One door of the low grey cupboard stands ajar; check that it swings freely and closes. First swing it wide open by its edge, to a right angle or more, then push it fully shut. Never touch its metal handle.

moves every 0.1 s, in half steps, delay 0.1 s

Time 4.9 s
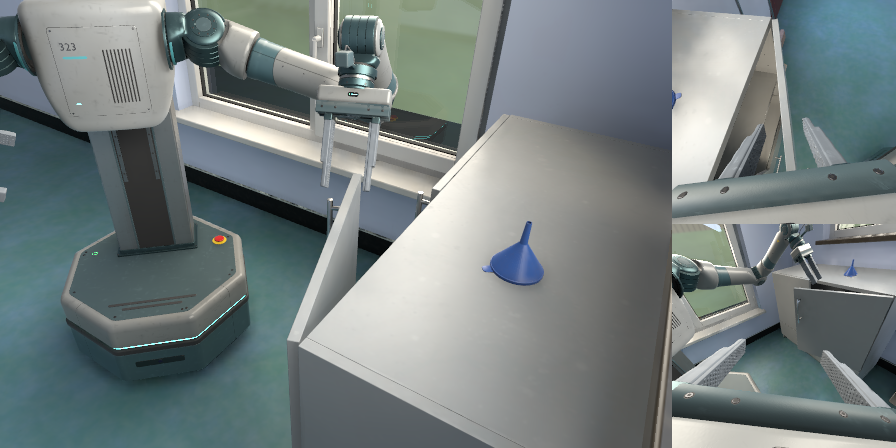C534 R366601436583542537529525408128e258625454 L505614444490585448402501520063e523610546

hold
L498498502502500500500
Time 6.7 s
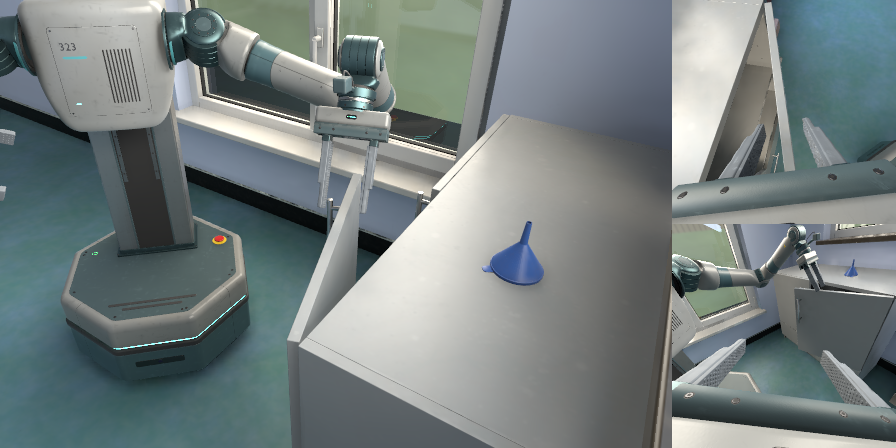C534 R366601437583542537529525408128e258625454 L504627438489587452402500522063e520615541

L493538478
hold
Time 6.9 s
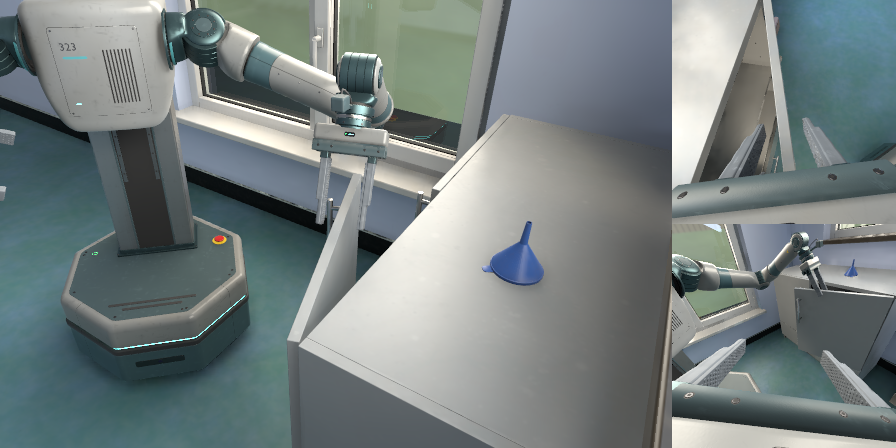C534 R366601437583542537529525408128e258625454 L503631436489587452402500522063e520616540

hold
L498496502498500500460
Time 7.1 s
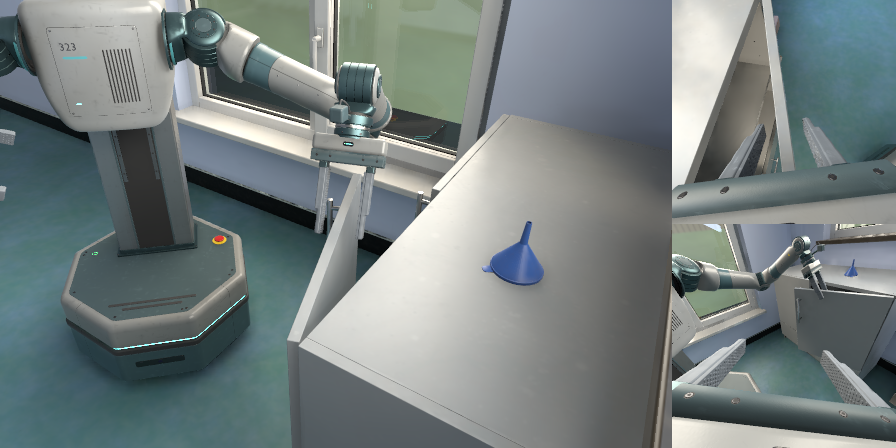C534 R366601437583542537529525408128e258625454 L503633434489587452402500522063e519618540

L498496502500500500460
L498496502500500500460
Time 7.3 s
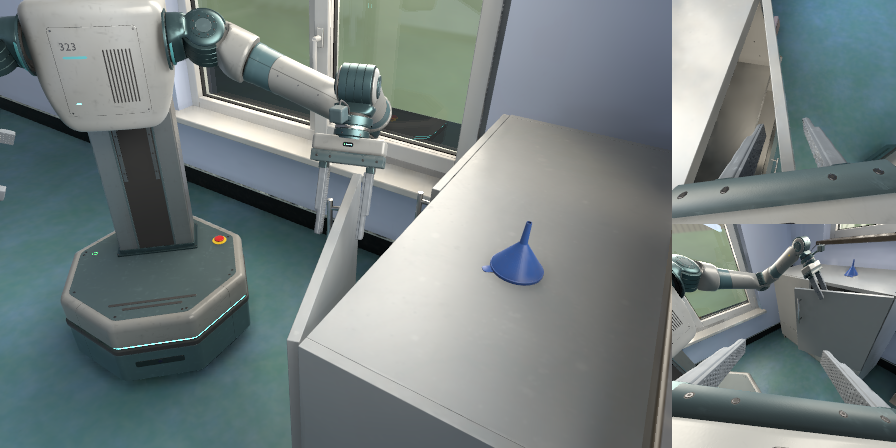C534 R366601437583542537529525408128e258625454 L503633435489587451402500522044e519618540

L498498500500500500472
hold
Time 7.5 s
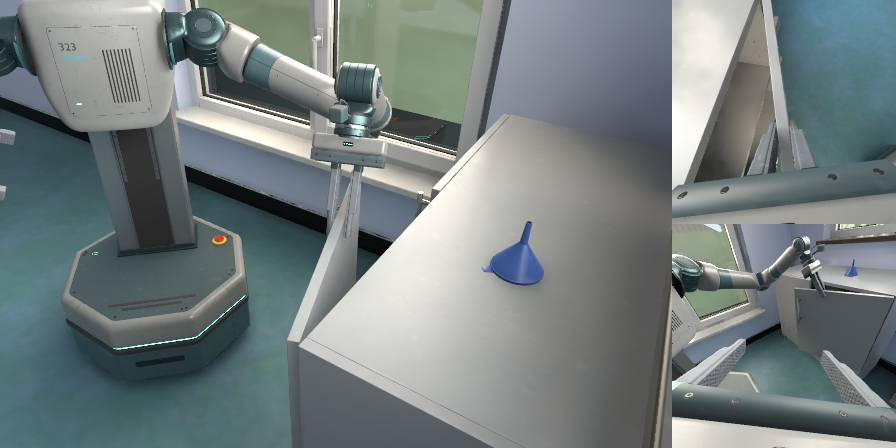C534 R366601437583542537529525408128e258625454 L503633435489587451402500522020e519617540

hold
L496498502
L486498505500494500500
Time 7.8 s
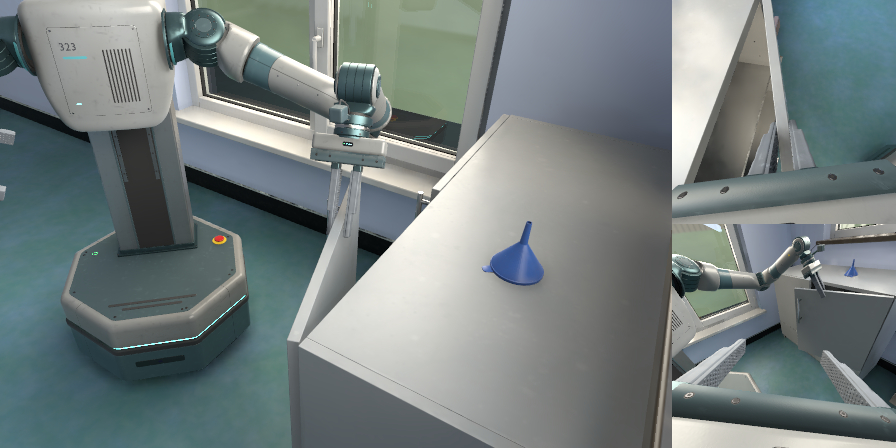C534 R366601437583542537529525408128e258625454 L503633435489587451402500522018e519617540

L470498508500488500500
L450498509500480500500e489518487
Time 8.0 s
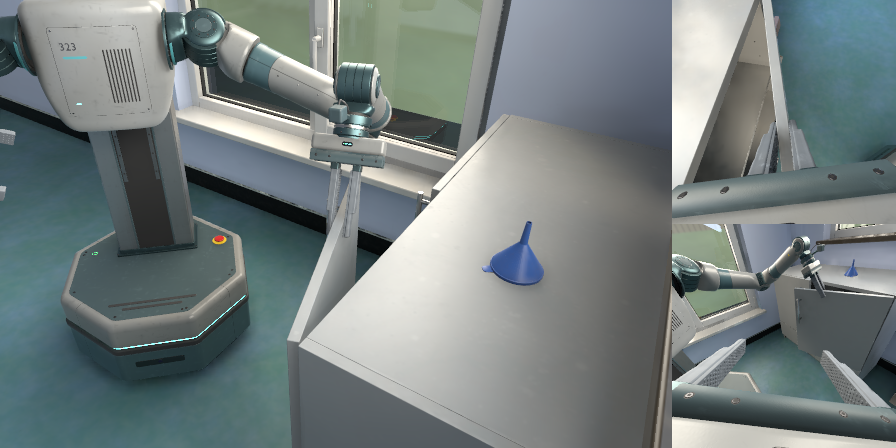C534 R366601437583542537529525408128e258625454 L502633435490587451402500521018e519618540

L432498509500474500500e485524475
L414498508500466500500e476528457
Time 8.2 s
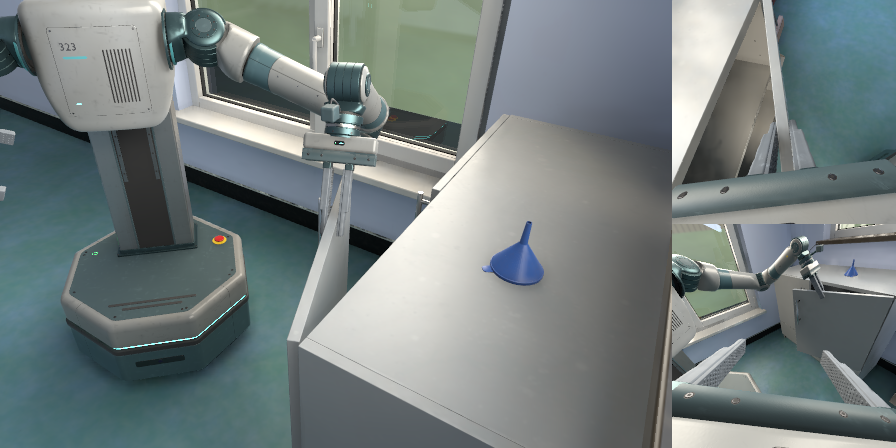C534 R366601437583542537529525408128e258625454 L497633436493587451401500514018e518620539

L400498505500462500500e477516445
L392498498500458500500e481492433
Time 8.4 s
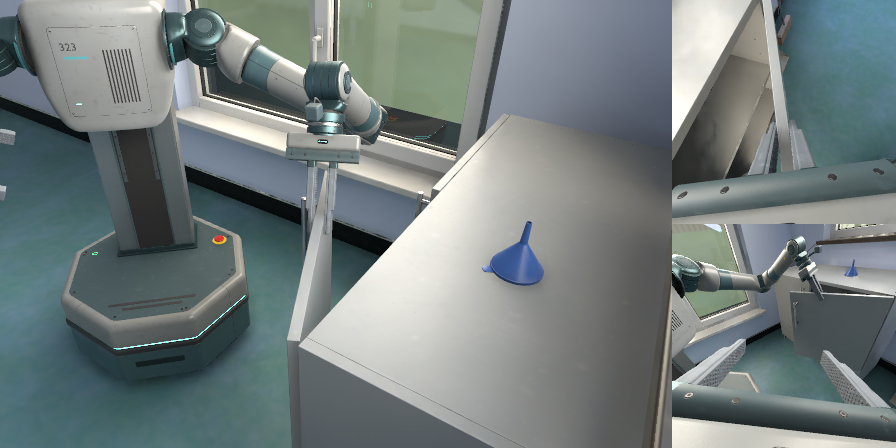C534 R366601437583542537529525408128e258625454 L492633436497587450400500506018e517621537

L391498492500458500500e484468423
L391498484500458500500e479454407
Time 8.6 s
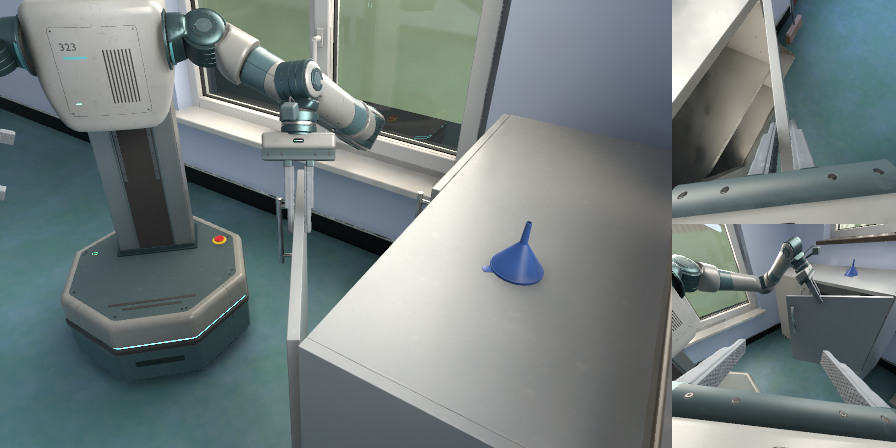C534 R366601437583542537529525408128e258625454 L480633437505587450400500490018e515619529

L393498477500458500500e468446391
L394498471500458500500e458444382
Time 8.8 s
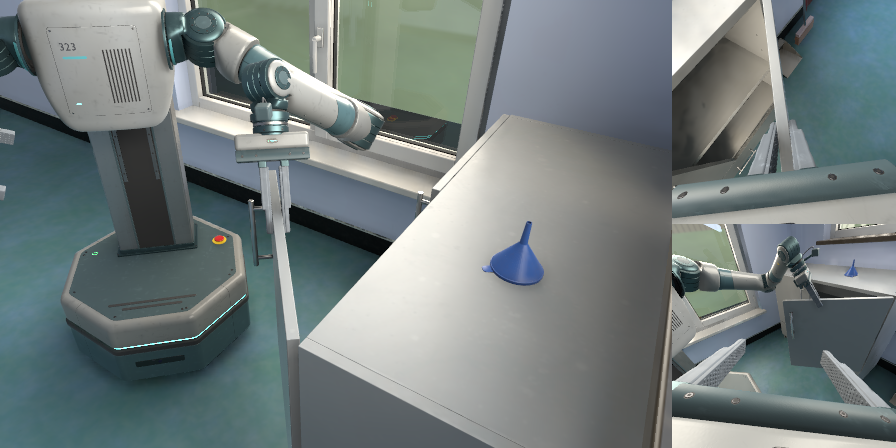C534 R366601437583542537529525408128e258625454 L473633436510587451402500481018e514617525

L398498465500458500500e446440377
L400498457500458500500e435436375
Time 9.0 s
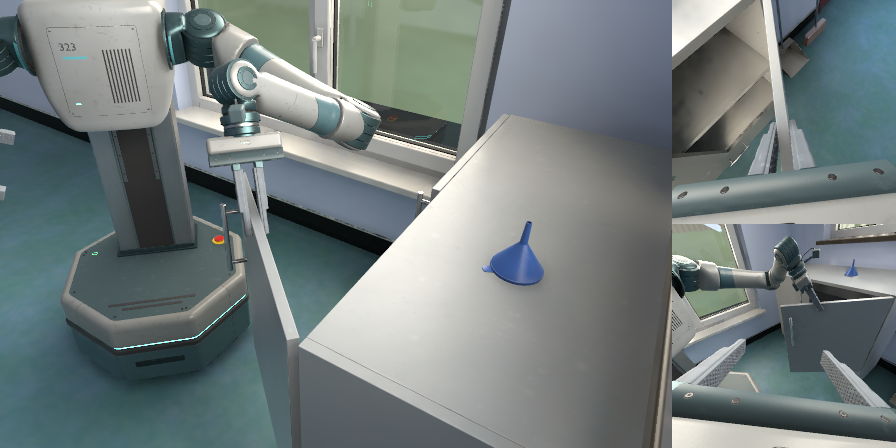C534 R365601437583542537529525408128e258625454 L464633434516587453405500468018e510613515

L403498453500458500500e428426378
L407498445500458500500e420418382
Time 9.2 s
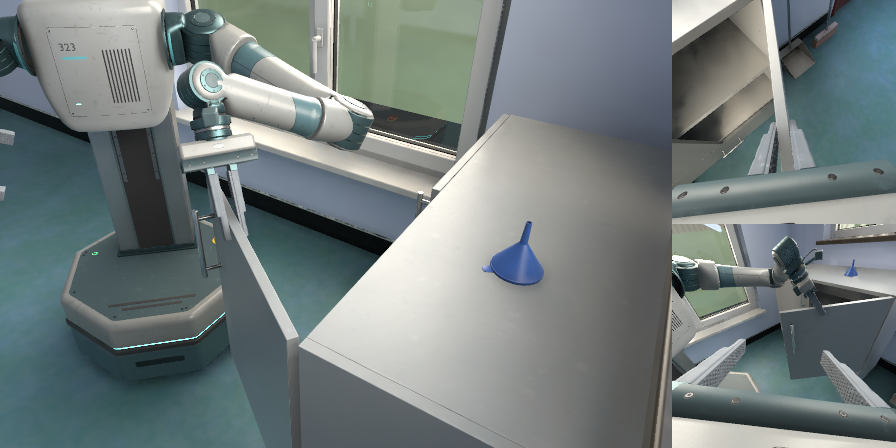C534 R365601437583542537529525408128e258625454 L455633430522586455410500455018e505608504

L411500441500458500500e414410390
L416500434500458500500e407408399
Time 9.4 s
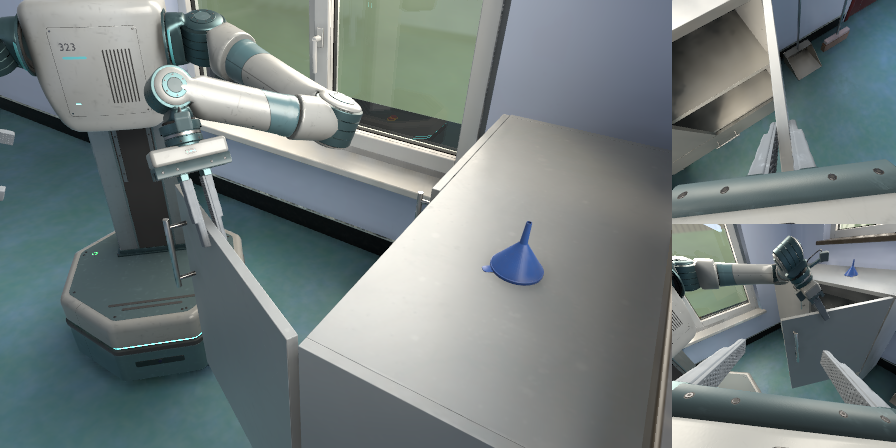C534 R365601437583542537529525408128e258625454 L445633424530587459419500441018e494597488

L422500430500460500500e401408409
L428500426500460500500e393408415
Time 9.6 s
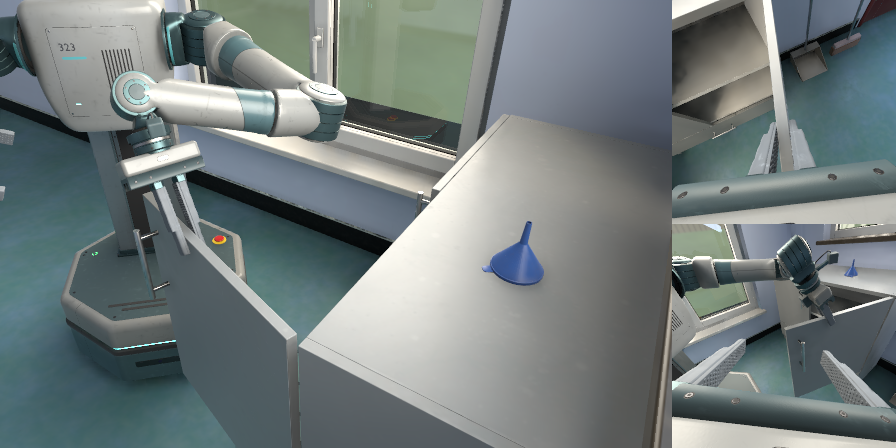C534 R365601437583542537529525408128e258625454 L439633420533587463425500433018e490593484

L434500423500460500500e386410426
L442500427500464500500e389418438
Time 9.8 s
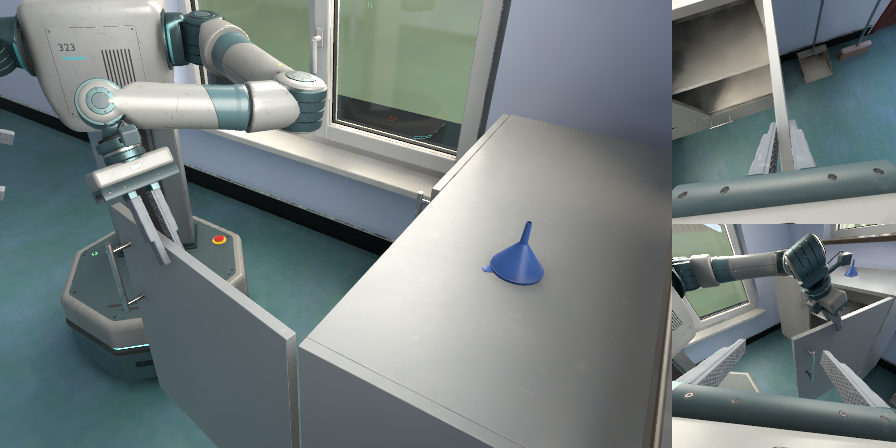C534 R365601437583542537529525408128e258625454 L431633412539587469437500422018e475581473

L455500434500468500500e397428451
L467500448500476500500e414442464
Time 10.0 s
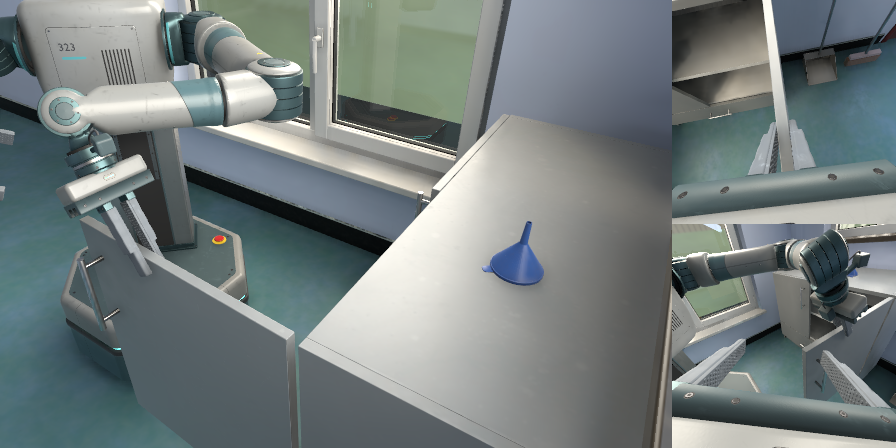C534 R365601437583541537529525408128e258625454 L427633407541587472444500417018e471577471

L478498463500482500500e433456475
L489498481e459474486
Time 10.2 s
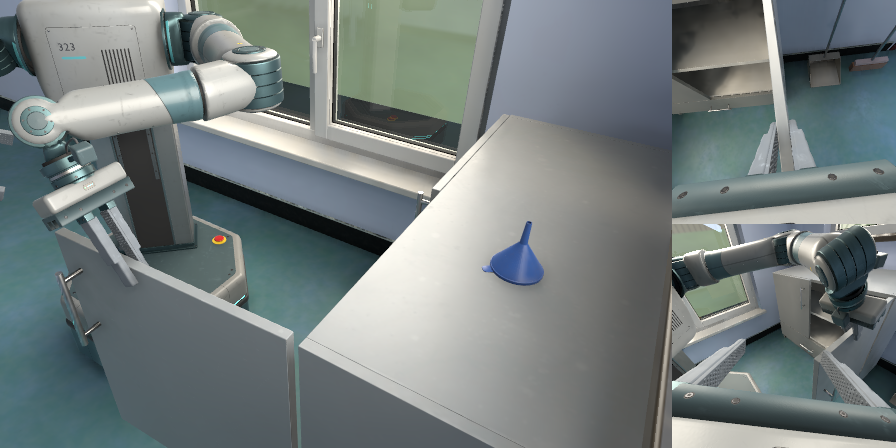C534 R365601437583541537529525408128e258625454 L423633401544587476452500412018e463571468

hold
L500498500
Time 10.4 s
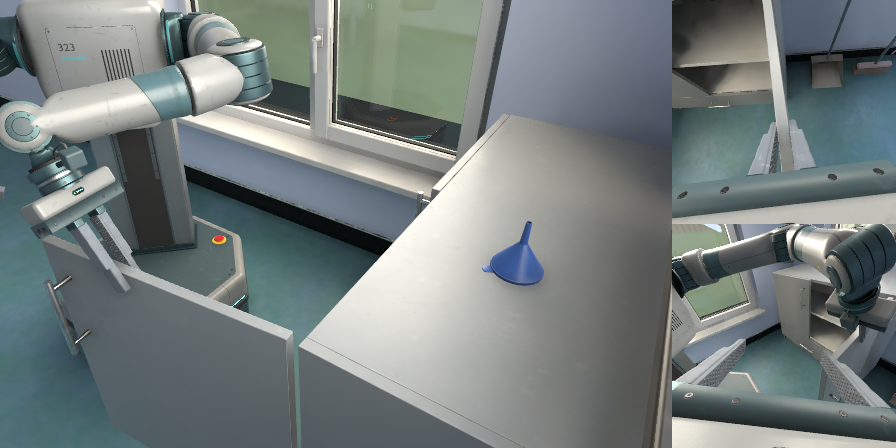C534 R365601437583541537529525408128e258625454 L422633399545587478456500410018e459568466

hold
hold
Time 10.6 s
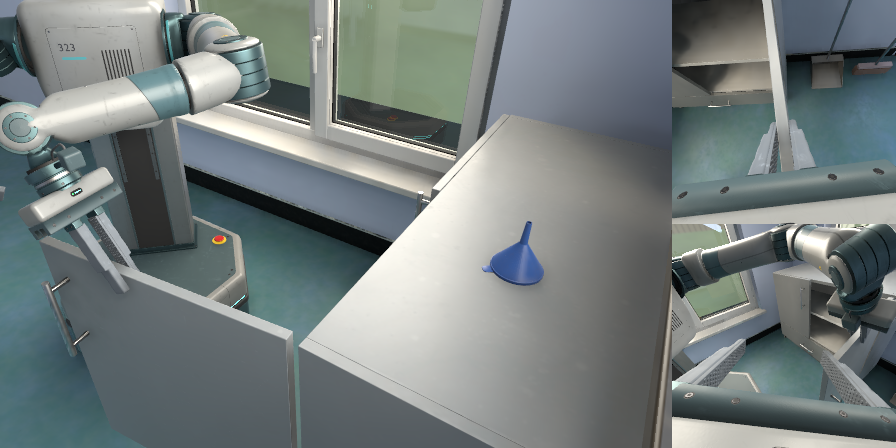C534 R365601437583541537529525408128e258625454 L422633399545587478456500410018e458568466

L500498502500500500518
hold
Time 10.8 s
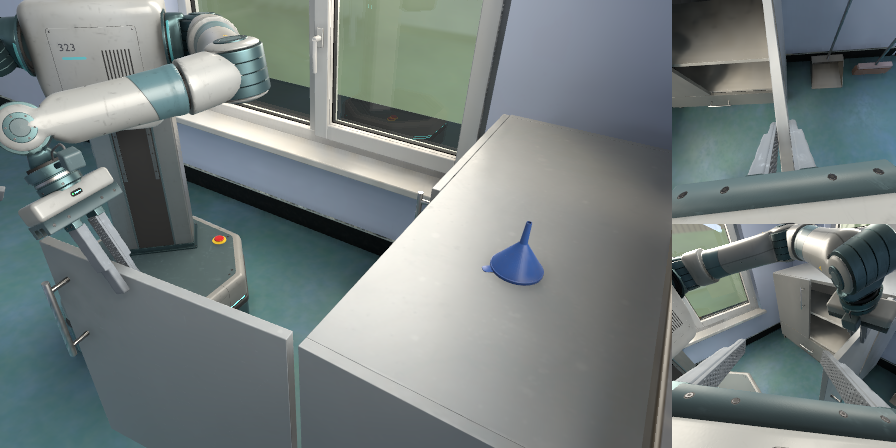C534 R365601437583541537529525408128e258625454 L422633399545587478456500410018e458568466

hold
hold
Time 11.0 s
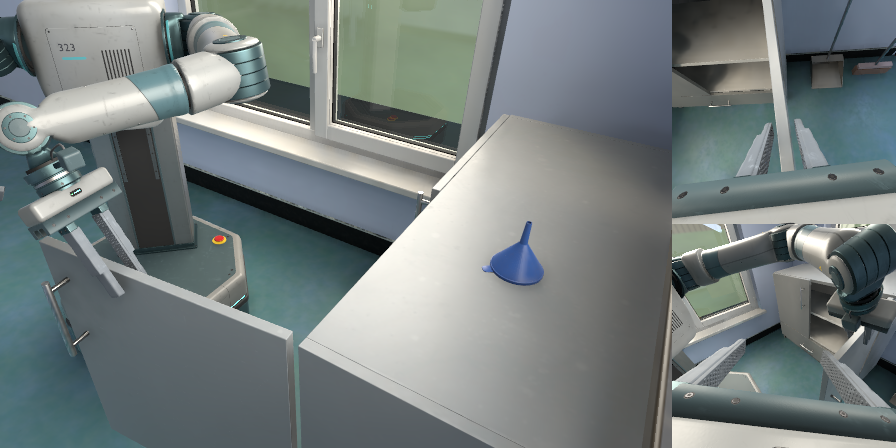C534 R365601437583541537529525408128e258625454 L421633399545587478456500410036e458568466

L502486502
L502460502
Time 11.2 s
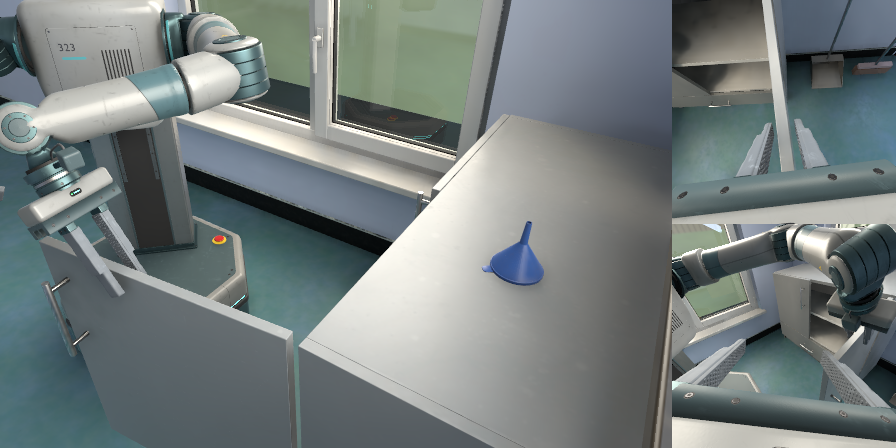C534 R365601437583541537529525408128e258625454 L421633399545587478456500410036e458568466

L500436500498500500500e496458506
L500422498494500502500e495434510
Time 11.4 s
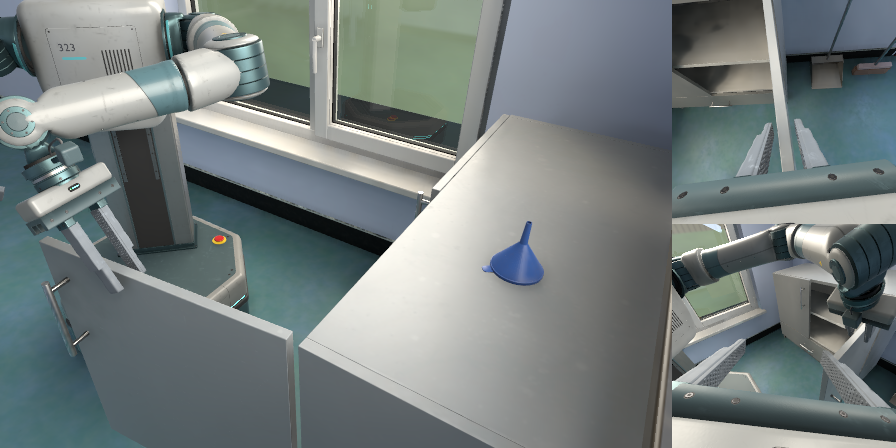C534 R365601437583541537529525408128e258625454 L421629399545587478456500410036e458567466

L493428488490500505500e495440510
L486446471482500507500
